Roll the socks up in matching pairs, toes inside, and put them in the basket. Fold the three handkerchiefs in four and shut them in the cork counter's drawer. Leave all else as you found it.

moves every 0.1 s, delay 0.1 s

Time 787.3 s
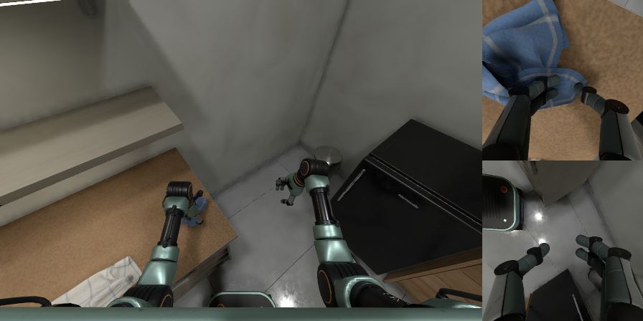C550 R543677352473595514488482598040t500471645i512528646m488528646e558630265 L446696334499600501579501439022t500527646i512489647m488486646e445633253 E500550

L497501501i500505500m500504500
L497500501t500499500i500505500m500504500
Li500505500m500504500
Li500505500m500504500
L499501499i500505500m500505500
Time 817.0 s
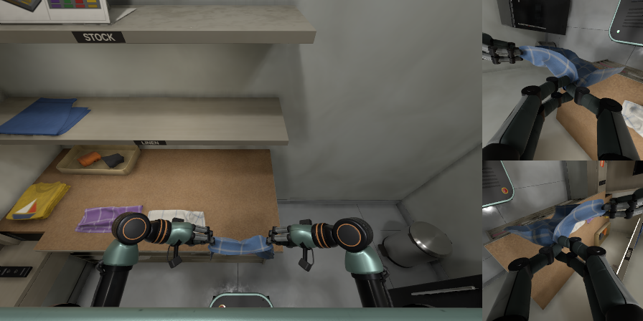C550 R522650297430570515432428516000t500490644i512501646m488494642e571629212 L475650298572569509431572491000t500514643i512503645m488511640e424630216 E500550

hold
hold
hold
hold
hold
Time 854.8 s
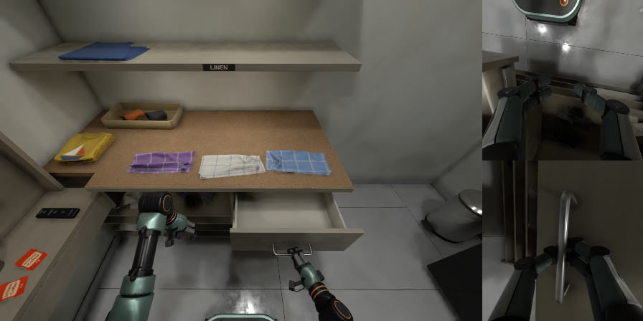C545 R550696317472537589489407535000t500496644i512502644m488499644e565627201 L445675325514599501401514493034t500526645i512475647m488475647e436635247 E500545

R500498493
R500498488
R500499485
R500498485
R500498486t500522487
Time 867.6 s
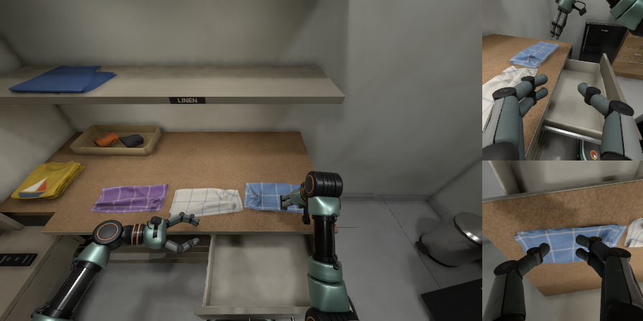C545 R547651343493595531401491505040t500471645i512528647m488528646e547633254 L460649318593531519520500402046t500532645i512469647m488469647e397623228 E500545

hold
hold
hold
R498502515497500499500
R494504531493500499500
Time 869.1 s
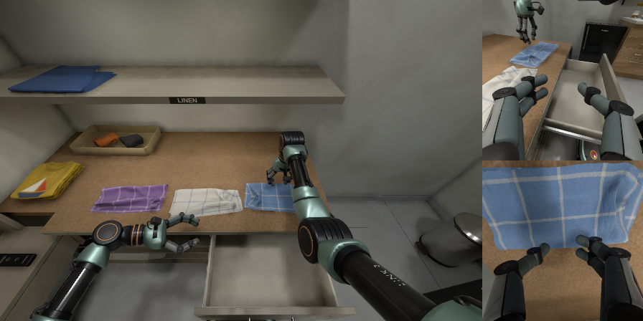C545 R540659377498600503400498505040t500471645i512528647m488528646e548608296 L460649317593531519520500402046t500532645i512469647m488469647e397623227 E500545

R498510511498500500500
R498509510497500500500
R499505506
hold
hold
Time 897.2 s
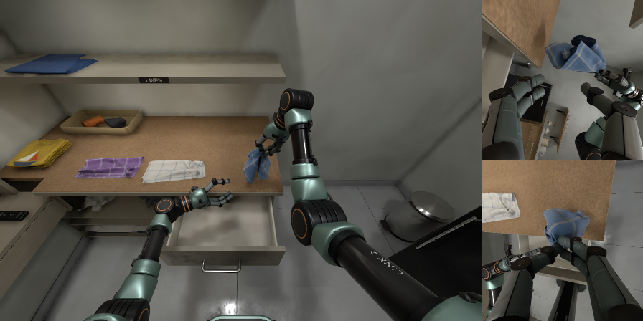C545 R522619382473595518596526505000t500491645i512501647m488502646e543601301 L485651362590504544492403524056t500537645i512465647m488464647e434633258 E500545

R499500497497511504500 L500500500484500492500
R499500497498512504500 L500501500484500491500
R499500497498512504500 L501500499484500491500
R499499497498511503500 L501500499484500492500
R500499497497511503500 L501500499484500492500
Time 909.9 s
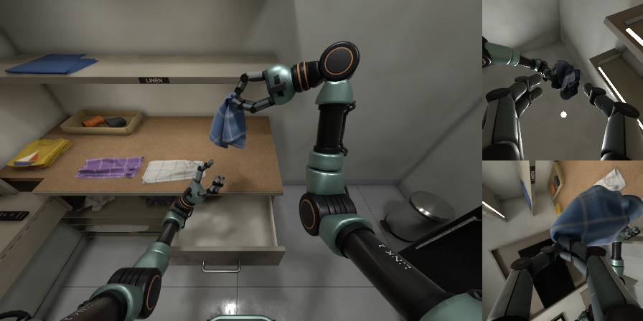C545 R497558367413542526535589470000t500492645i512501647m488502646e547597305 L475623361565430529454494588069t500543645i512458647m488458647e438627273 E500545

R498495512500504500500 L500491512499494500500
R498495512500503500500 L500491512500494500500
R499495512500503500500 L500491512499493500500
R499495512500503500500 L501491513499493500500
R499495511500503500500 L501492512499494500500
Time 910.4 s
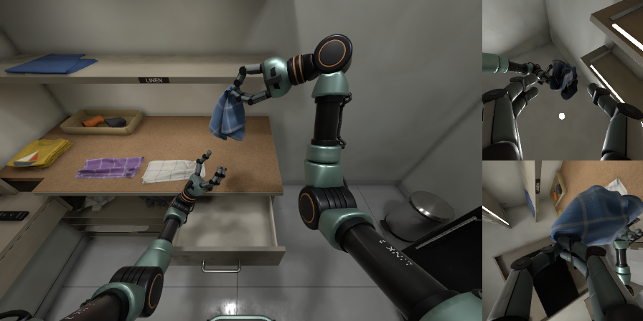C545 R496556375415543531533589468000t500492645i512501647m488502646e547593307 L475619369561430538444496583077t500548645i512453647m488454647e439627273 E500545

R499495512501503500500 L500491512499494500500
R499495512501504500500 L500491512499494500500
R498496512500504501500 L500492512499494500500
R498495512500503501500 L500492513499494500500
R499495512500503500500 L500492513499494500500
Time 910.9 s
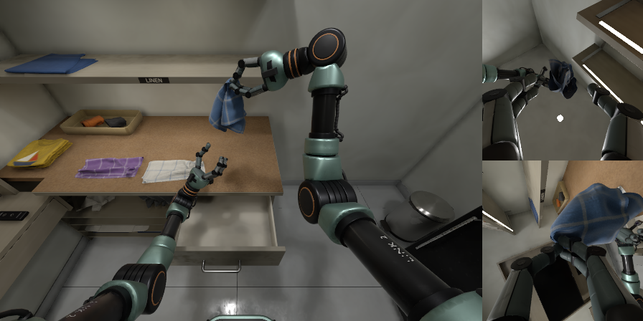C545 R495554382417542536530589466000t500492645i512501647m488502646e546590308 L475615376556431545435497576077t500548645i512453647m488454647e440626275 E500545

R499495511500503500500 L500491512499494501500
R499495511500503500500 L501491512499494501500
R497495510501503500500 L501490511499494500500
R496495510500504500500 L502488510499493500500
R496496509500504500500 L503489509499494500500
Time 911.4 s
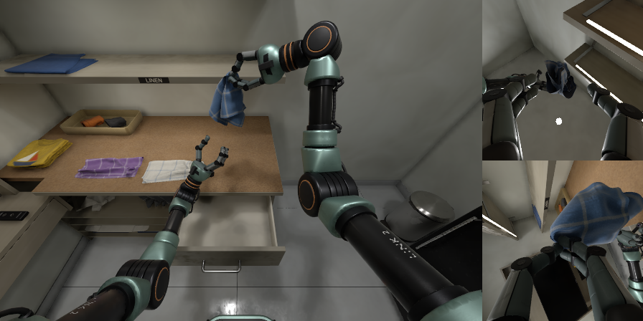C545 R494552389419542540529589465000t500492645i512501647m488502646e545584310 L475610384551432553426498568077t500548645i512453647m488454647e443625276 E500545

R496495509500503500500 L503489509499494500500
R496496509500503500500 L502489509499494500500
R496495509501503500500 L502489509499494500500
R495495509501503500500 L503488510499494500500
R495495509500503500500 L503488510499494500500
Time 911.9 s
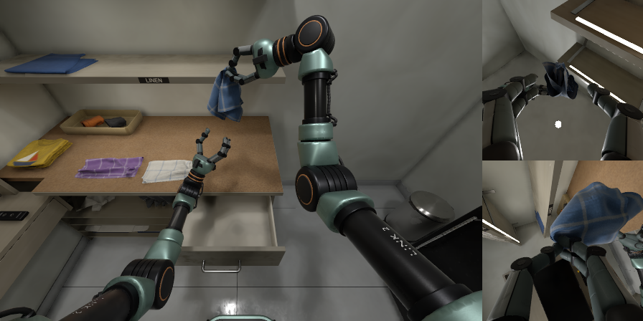C545 R492550395421542545527589464000t500492645i512501647m488502646e543581311 L476605389545433560420499559077t500548645i512453647m488454647e446625277 E500545

R495495509500503500500 L502488509499494500500
R496495509500503500500 L502488509499493500500
R496495509500504500500 L503488510499493500500
R496495508500504500500 L503489510499494500500
R495495509500503500500 L503488509499494500500
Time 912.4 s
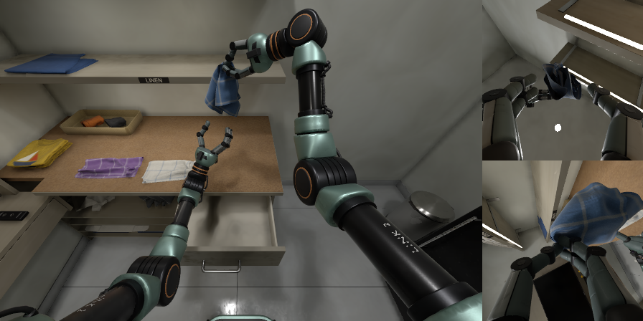C545 R489548400424542549525589462000t500492645i512501647m488502646e541577312 L477600395538434565414500551077t500548645i512453647m488454647e448624278 E500545

R495495509500503500500 L503489509499494501500
R496495509501503501500 L503488509499494501500
R496496507500503501500 L502489509499495500500
R498497504500502500500 L501492505500496500500
L501497501
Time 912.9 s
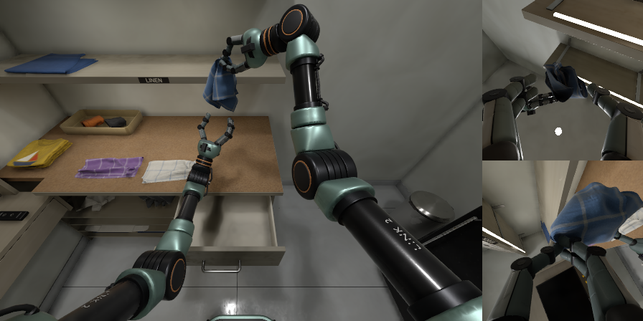C545 R487546405426542553523589460000t500492645i512501647m488502646e540572313 L478595400532436570409500541077t500548645i512453647m488454647e452622280 E500545

R500499499 L500499498500500500500
hold
hold
hold
hold
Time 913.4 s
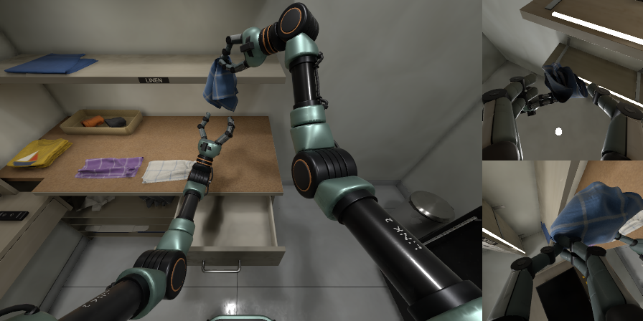C545 R487546405426542553523589460000t500492645i512501647m488502646e540571313 L478595400532436570409500541077t500548645i512453647m488454647e452622280 E500545

hold
hold
hold
hold
hold
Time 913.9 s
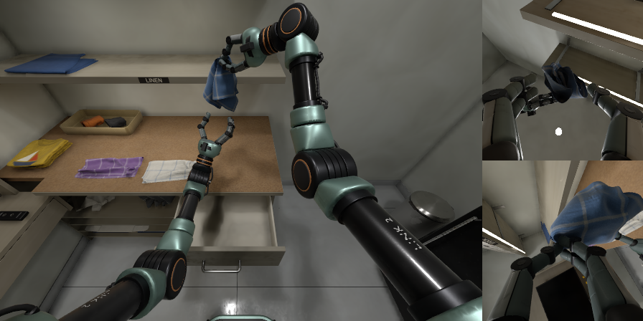C545 R487546405426542553523589460000t500492645i512501647m488502646e540571313 L478595400532436570409500541077t500548645i512453647m488454647e452622280 E500545

hold
hold
L502497501t500505500i500495500m500494500
L503494503
L504493504
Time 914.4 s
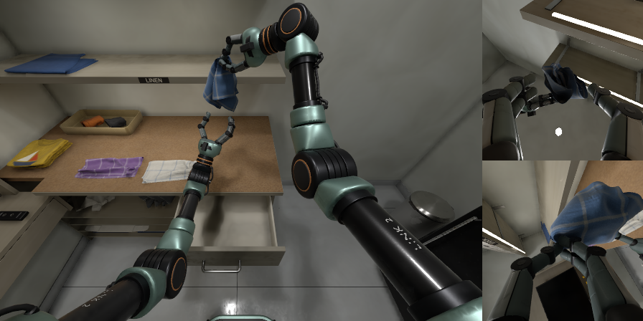C545 R487546405426542553523589460000t500492645i512501647m488502646e540571313 L479594401532436570409500541082t500550645i512451647m488451647e452621281 E500545

L503493504
L503494504
L503494504
L503493504
L503493505
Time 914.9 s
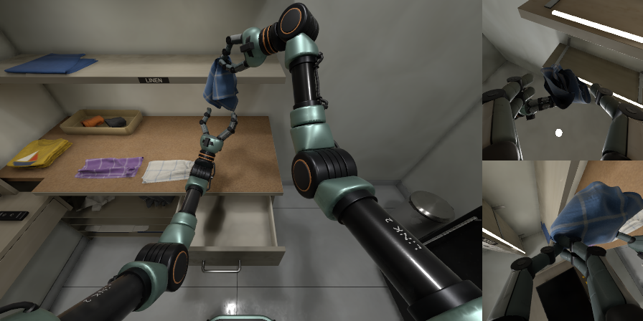C545 R487546405426542553523589460000t500492645i512501647m488502646e540571313 L480592404532436570409500541087t500552645i512448647m488448647e453619284 E500545

L504494504
L504493504
L503493504
L503493504
L503494504
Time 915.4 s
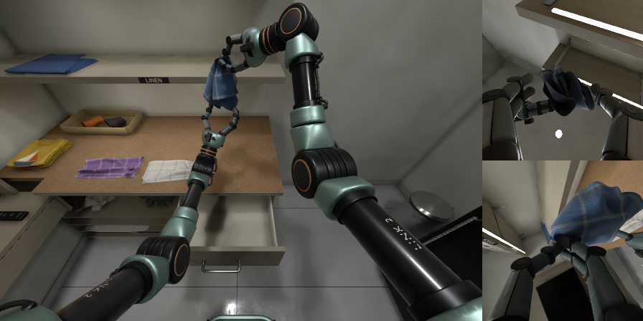C545 R487546405426542553523589460000t500492645i512501647m488502646e540571313 L482589407532436570409500541087t500552645i512448647m488448647e454617287 E500545

L503493504
L504494504
L504494503
L502495501
hold
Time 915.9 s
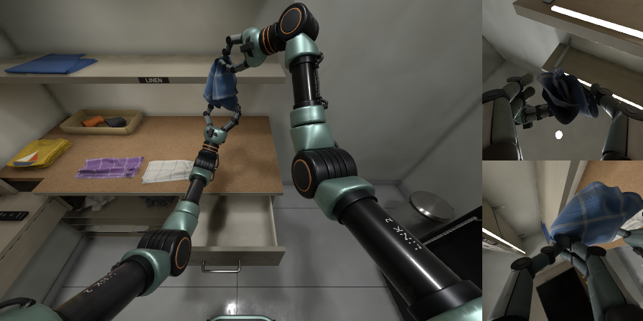C545 R487546405426542553523589460000t500492645i512501647m488502646e540571313 L484586409532436570409500541087t500552645i512448647m488448647e454614290 E500545

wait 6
Lt500488500i500508500m500508500
Lt500485500i500511500m500512500
Li500511500m500512500
Lt500495500i500512500m500512500
Li500512500m500512500
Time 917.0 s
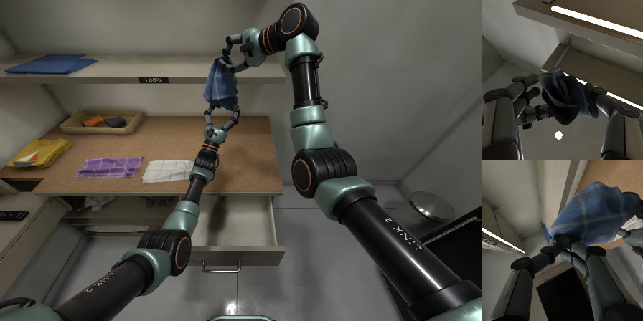C545 R487546405426542553523589460000t500492645i512501647m488502646e540571313 L484586410532436570409500541065t500540645i512458647m488458647e454614290 E500545

Lt500491500i500512500m500512500
Lt500489500i500512500m500512500
Lt500488500i500511500m500511500
Lt500490500i500506500m500505500
Lt500495500i500504500m500504500
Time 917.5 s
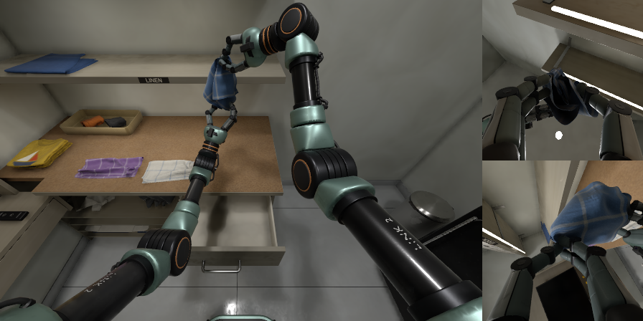C545 R487546405426542553523589460000t500492645i512501647m488502646e540571313 L484586410532436570409500541037t500529645i512475647m488475647e454614290 E500545

Lt500499500
Lt500492498i500509498m500509498
Lt500484495i500514496m500514496
Lt500486495
Lt500494498i500506498m500506498
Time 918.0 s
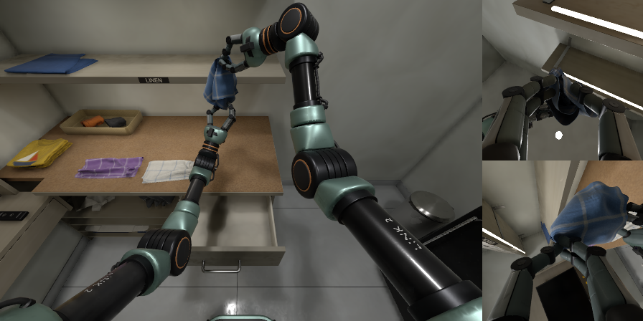C545 R487546405426542553523589460000t500492645i512501647m488502646e540571313 L484586410532436570409500541015t500517644i512485645m488485645e454614290 E500545

Lt500501502i500501501m500501501
Lt500504503i500498502m500498502
Lt500504502
Lt500503501m500499501
Lt500502501i500499501m500499501
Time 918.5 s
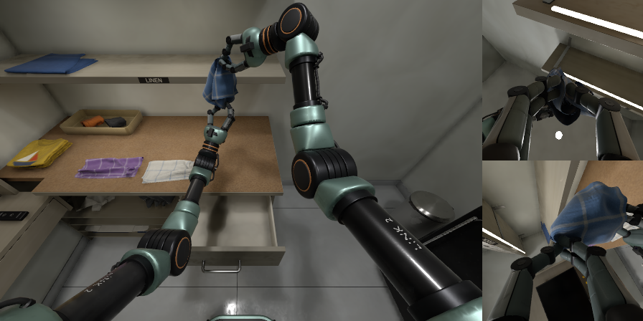C545 R487546405426542553523589460000t500492645i512501647m488502646e540571313 L484586410532436570409500541009t500514644i512489645m488489645e454614290 E500545

Lt500502501m500499501
L500498498i500499501m500499501
hold
hold
hold
hold
Lt500501501
hold
hold
L500498499
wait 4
L498498499i500499500m500499500
L497497499t500503500i500495500m500495500
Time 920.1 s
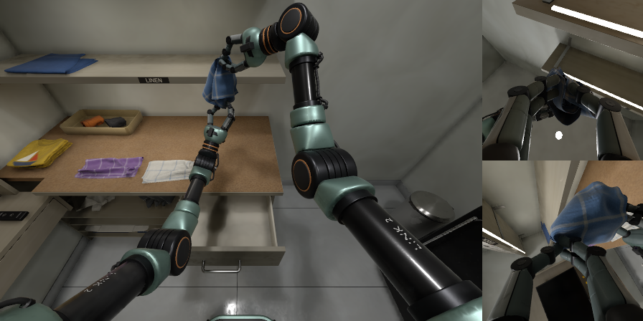C545 R487546405426542553523589460000t500492645i512501647m488502646e540571313 L484586410532436570409500541013t500517646i512487646m488487646e454614290 E500545

L497497500t500506500i500491500m500491500
L497497500t500507500i500491500m500491500
L497497500
L497497500t500502500
L497498500
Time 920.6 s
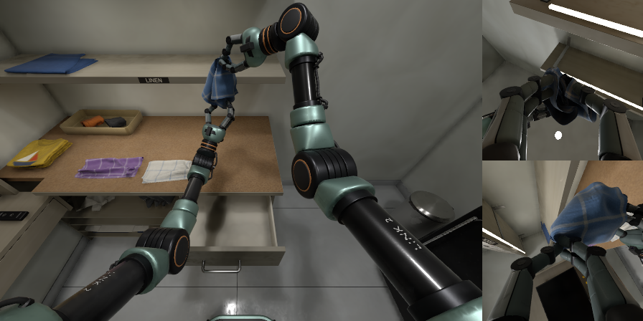C545 R487546405426542553523589460000t500492645i512501647m488502646e540571313 L482585411532436570409500541029t500524646i512478646m488478646e453613291 E500545

L497497500
L497497500
L497497499
hold
hold
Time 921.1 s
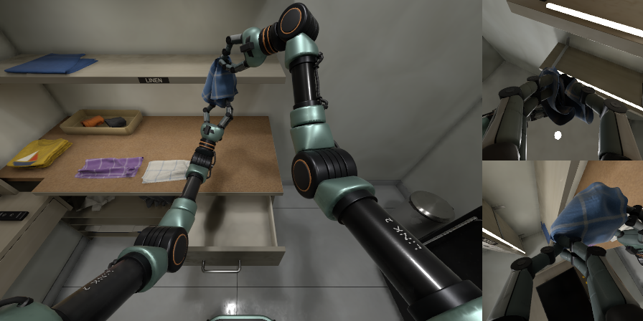C545 R487546405426542553523589460000t500492645i512501647m488502646e540571313 L481585411532436570409500541030t500524646i512477646m488477646e452613291 E500545

hold
L500498499t500495500i500505500m500505500
hold
Lt500495500m500505500
Lt500495500i500505500m500505500
Lt500495500i500505500m500505500
Lt500495500i500505500m500505500
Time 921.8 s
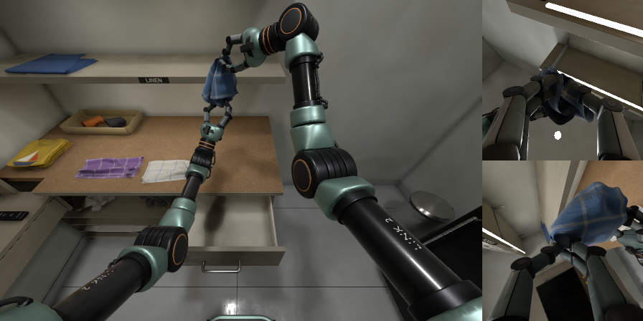C545 R487546405426542553523589460000t500492645i512501647m488502646e540571313 L481584411532436570409500541019t500518646i512483646m488483647e452613291 E500545

Lt500495500i500505500m500505500
Lt500495500i500505500m500505500
Lt500495500i500505500m500505500
Lt500495500i500505500m500505500
Lt500495500i500505500m500505500
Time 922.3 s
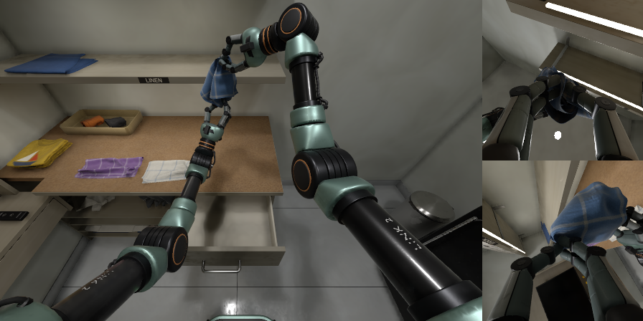C545 R487546405426542553523589460000t500492645i512501647m488502646e540571313 L480584411532436570409500541002t500510646i512491647m488491647e452613291 E500545

Lt500495500i500505500m500505500
Lt500494500i500506500m500506500
Lt500495499i500507499m500507499
Lt500493497i500506498m500506498
Lt500482491i500514493m500514493
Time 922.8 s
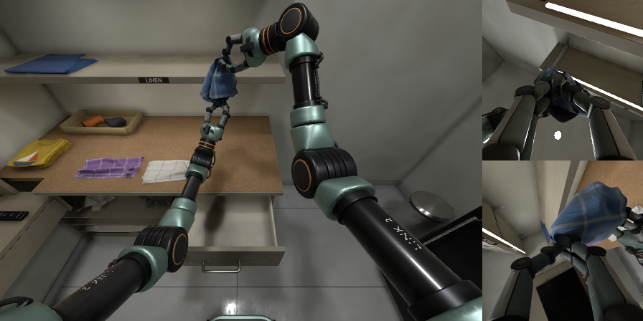C545 R487546405426542553523589460000t500492645i512501647m488502646e540571313 L481584411532436570409500541000t500507647i512494648m488494648e452613291 E500545

Lt500474485i500520489m500521489
Lt500472483i500522488m500523488
hold
hold
L499499499
hold
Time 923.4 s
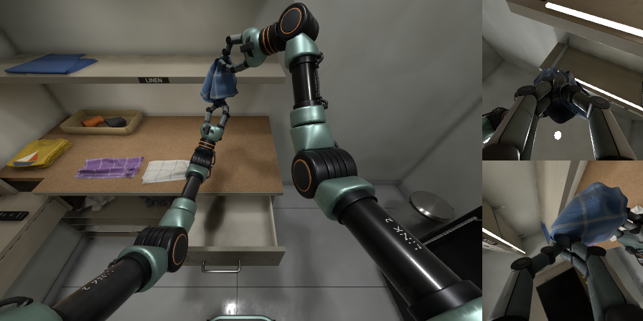C545 R487546405426542553523589460000t500492645i512501647m488502646e540571313 L481584411532436570409500541000t500505646i512497647m488495648e452613291 E500545

hold
hold
L499498499
hold
hold
hold
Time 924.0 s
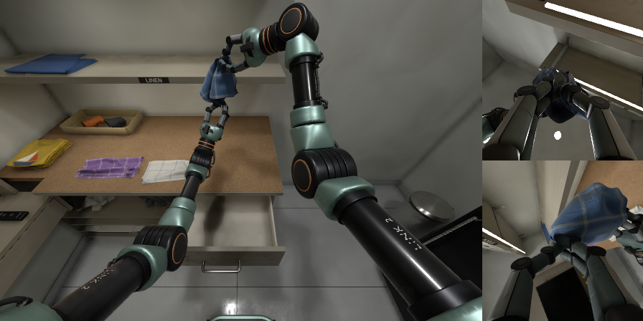C545 R487546405426542553523589460000t500492645i512501647m488502646e540571313 L480584412532436570409500541000t500505646i512497647m488495648e452613292 E500545

hold
L499499499
hold
hold
hold
L500498498
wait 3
R503500492501499500500 L500498495503500502500
R505502486501498500500 L500497492506500504500
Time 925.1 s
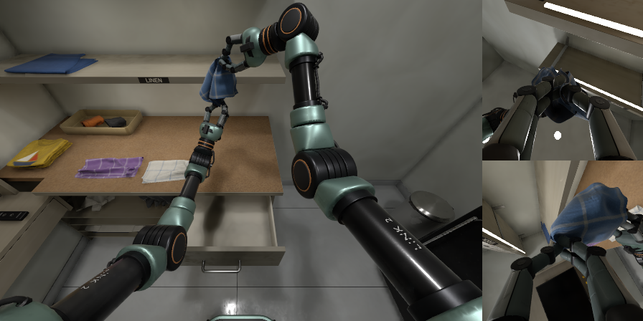C545 R487546405426542553523589461000t500492645i512501647m488502646e540572313 L480584412532436570409500541000t500505646i512497647m488495648e452613292 E500545

R506503483501498500500 L499497491507499505500
R505502484501497500500 L499496491506499505500
R505502483502497500500 L499496491507500505500
R505502484502497499500 L499496491507500504500
R505502484 L499496492507500504500m500522488
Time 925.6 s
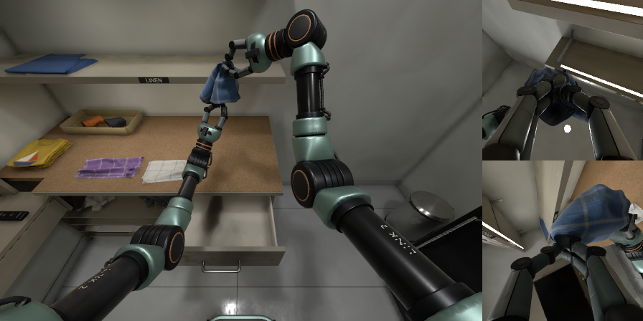C545 R490548398424541551524590464000t500492645i512501647m488502646e540579311 L479583408536431563409488540000t500505646i512497647m488495648e450613292 E500545

R506502484501498500500 L500496492507500505500
R506502483501497500500 L500496491507500505500
R506502483501497500500 L500496491507500505500i500520489
R505502484501497500500 L499497491506500505500
R505503484502497499500 L499496491506500505500
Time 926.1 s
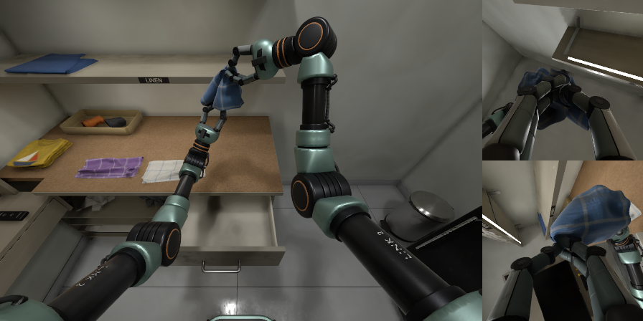C545 R493550389422540548527591467000t500492645i512501647m488502646e541586309 L479582404543427553411474537000t500505646i512497647m488495648e447611294 E500545

R505503484 L499497491507499505500
R506502483501498500500 L499496491507499505500
R506502484501497500500 L500496491507500505500
R506502484501497500500 L500496491507500505500
R504504486501497500500 L499497491507500504500
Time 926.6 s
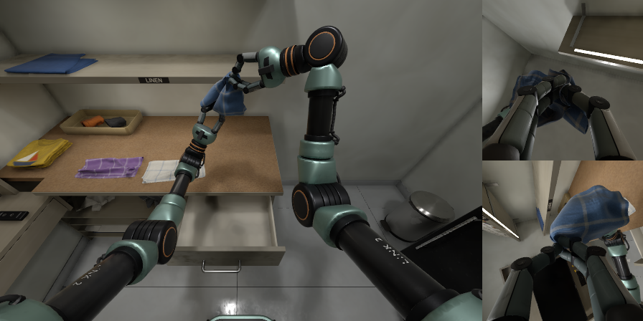C545 R495551381420540546529591471000t500492645i512501647m488502646e543592306 L479581400549425544413462532000t500505646i512497647m488495648e445611295 E500545

R503506487502497499500 L499497491506500504500
R503507487502497499500 L500497492507500505500
R503507487 L500498491507500505500
R503508487501498500500 L499498491507500505500
R503507487501497500500 L499498491506500505500
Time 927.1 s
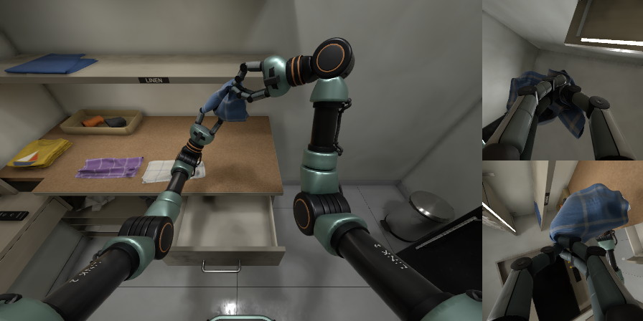C545 R497555375419539543531592474000t500492645i512501647m488503646e544598303 L479580396555425536417452527000t500505646i512497647m488495648e443609297 E500545

R504507487501497500500 L499497492507499505500
R504507487501497500500 L500497491507499505500
R503508487502497499500 L500497491507500505500
R503507487502497499500 L500498491507500505500
R503507487 L499498491507500505500
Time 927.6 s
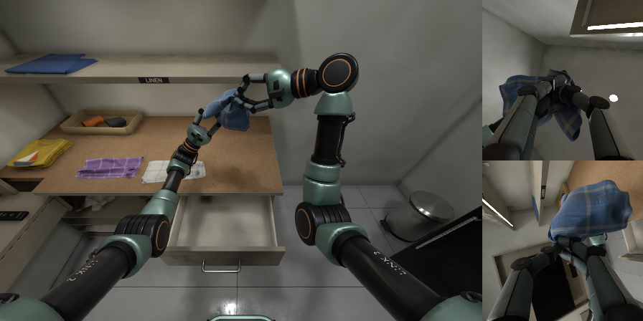C545 R499560369417539540533592478000t500492645i512501647m488503646e545603300 L479580392562426527421441520000t500504646i512497647m488495648e440608298 E500545

R503507488501498500500 L499498491506500505500
R503508487501497500500 L499497491506500505500
R504507487502497500500 L500497491507500504500
R504508487502497500500 L500498491507500505500
R504508488501497499500 L500498492507499505500
